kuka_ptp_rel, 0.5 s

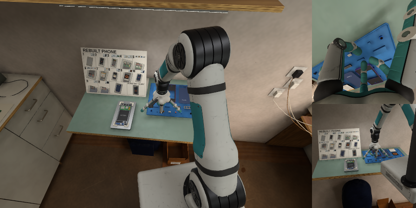R joints -5 35 110 0 35 16, 561 47 52, 1 0 -100, 98 -19 1, 27, tips 0 -22 133, 113 -37 129, 12 17 132, -13 17 133, -112 -36 129. Torso joints 818. Base. Camera 16 174 817, 60 -10 -80, -17 -99 0

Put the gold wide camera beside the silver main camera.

PTP_REL {A1 1.28, A2 -0.55, A3 1.11, A4 0.01, A5 -0.57, A6 -1.29}
GRIP(27.2)
